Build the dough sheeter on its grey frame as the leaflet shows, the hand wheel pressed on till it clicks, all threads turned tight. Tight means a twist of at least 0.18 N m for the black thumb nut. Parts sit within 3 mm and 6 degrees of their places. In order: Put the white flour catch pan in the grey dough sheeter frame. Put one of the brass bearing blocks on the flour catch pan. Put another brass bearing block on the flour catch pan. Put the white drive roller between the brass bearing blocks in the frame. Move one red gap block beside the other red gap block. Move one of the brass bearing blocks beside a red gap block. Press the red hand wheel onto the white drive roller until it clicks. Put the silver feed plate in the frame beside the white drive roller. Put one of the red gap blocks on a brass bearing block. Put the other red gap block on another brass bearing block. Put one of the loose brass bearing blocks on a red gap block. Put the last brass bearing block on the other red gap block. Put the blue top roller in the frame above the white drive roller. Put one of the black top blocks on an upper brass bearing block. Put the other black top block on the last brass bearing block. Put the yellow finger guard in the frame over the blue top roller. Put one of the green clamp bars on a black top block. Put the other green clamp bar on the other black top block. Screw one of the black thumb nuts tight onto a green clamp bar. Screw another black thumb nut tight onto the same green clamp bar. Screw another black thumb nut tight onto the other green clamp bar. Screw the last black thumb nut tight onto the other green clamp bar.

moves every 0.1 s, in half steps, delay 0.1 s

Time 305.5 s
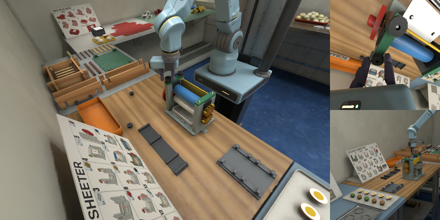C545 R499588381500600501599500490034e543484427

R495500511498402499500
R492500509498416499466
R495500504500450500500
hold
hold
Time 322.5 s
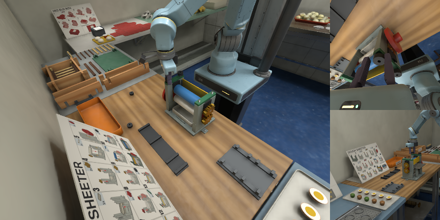C545 R495588385500600499477501597034e563493397

R488500496499410502500
R487500494499396502500
R491500492498392499500
R494500488498392499500
R495500487500394500500
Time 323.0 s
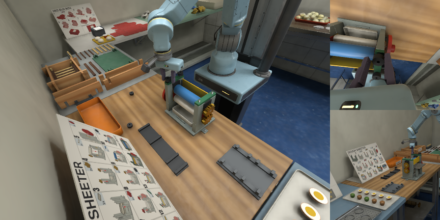C545 R492588384501600499409501541034e556490405

R499500484500392500500
R502500487498392499500
R505500486498390499500
R508500488498392499500
R510500490498392499500
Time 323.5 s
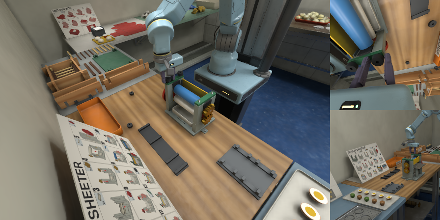C545 R492588379501600500419501442034e550488411

R512500494499392502500
R513500495499392502500
R515500496500394500500
R514500500498392499500
R514500505498390499500
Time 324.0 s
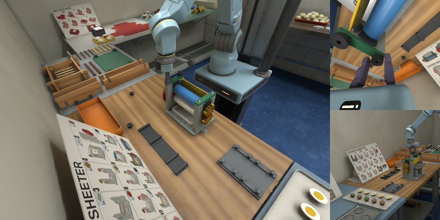C545 R496588378500600501508501400034e547486417

R512500508500392500500
R509500508500404500500
R504498508500420500466
R501498506500452500500
R501500503
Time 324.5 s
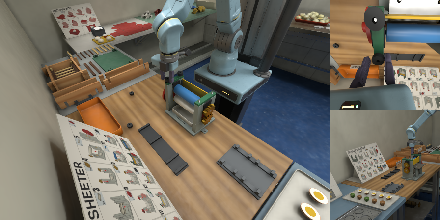C545 R498588380500600501582501442031e544485423

hold
hold
hold
R503502499500504500500
R499502497500532500500
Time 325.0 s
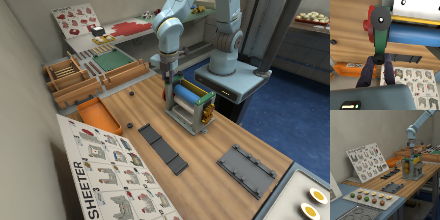C545 R498588380500600501583501445024e544485424

R498502496500566500500
R495502494500592500500
R492502494501608498500
R491502496501614498500
R492502497502612501500
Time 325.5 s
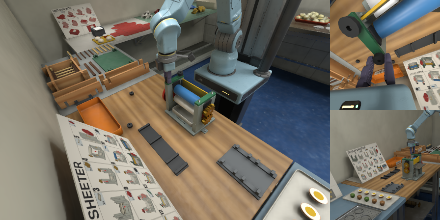C545 R496588379501600500524500403024e545486420

R493502500503612499500
R492502502501614498500
R493502503501612498500
R495502504501612498500
R497502505501612498500
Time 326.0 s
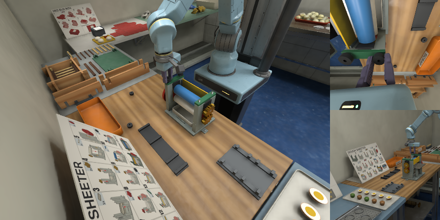C545 R493588380501600500427500431024e548487414

R498502506501612498500
R500502507501614498500
R503500507501612498500
R504500505501610498500
R507500505500604500500
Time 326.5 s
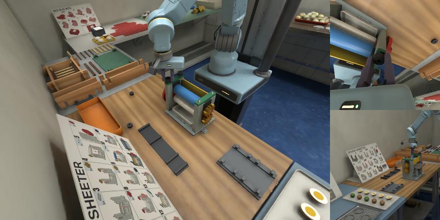C545 R493588383500600500404501529024e553488408

R506500502500586500500
R504500501500566500500
R503500499500556500500
R504500498500554500500
R504500498500552500500
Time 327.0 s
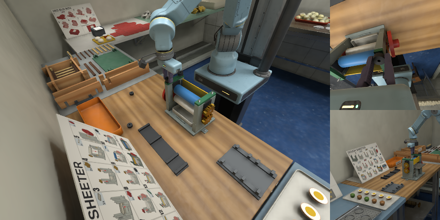C545 R494588385500600499445501584024e559490403

R504500498500546500500
R502500497500530500500
R501500496500512500500
hold
hold
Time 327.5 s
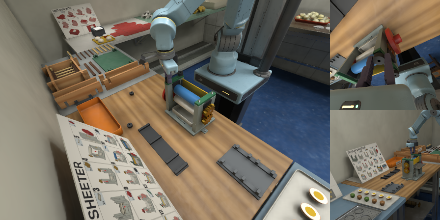C545 R495588385500600499470501596024e562492400

R498500496500500500510
hold
hold
hold
R498500496499488502500
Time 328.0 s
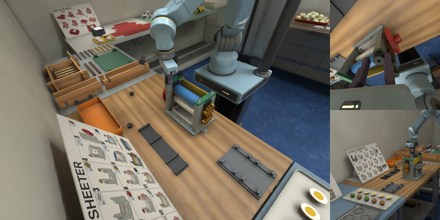C545 R495588385500600500470500596034e562492399

R495500497499466502500
R491500496498442499500
R489500495498422499500
R492500494499420502500
R497500493499432502500
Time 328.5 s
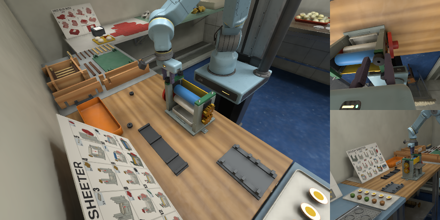C545 R493588384500600499424501565034e557490405

R498500492500452500466
R500500493500476500500
R502500497498494499500
hold
hold
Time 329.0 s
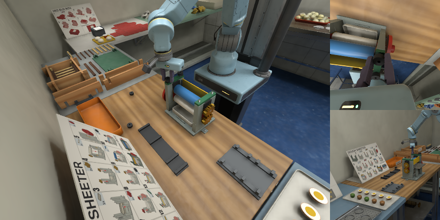C545 R492588384500600499411501546025e555489406

R501500498
R503500499500510500500
R503500499500528500500
R504500501500542500500
R506500502500548500500
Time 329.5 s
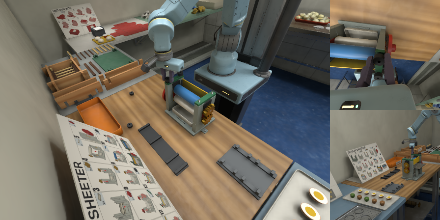C545 R493588384500600499418501558025e556489405

R506500502500548500500
R506500502501548498500
R506500499501538498500
R504500498500520500500
hold
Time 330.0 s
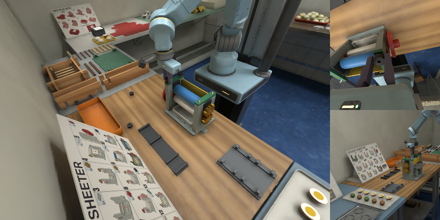C545 R494588385500600499446501584025e559491402

hold
R502500497500502500510
R502498497500502500509
hold
hold
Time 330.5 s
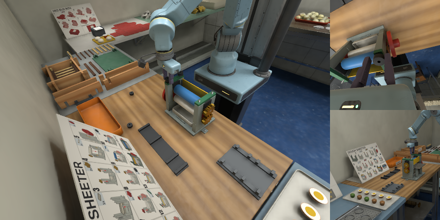C545 R493588385500600499447500585034e559491402

R501498496500488500500
R498500496498464499500
R495500494498442499500
R493500493498424499500
R494500491498422499500
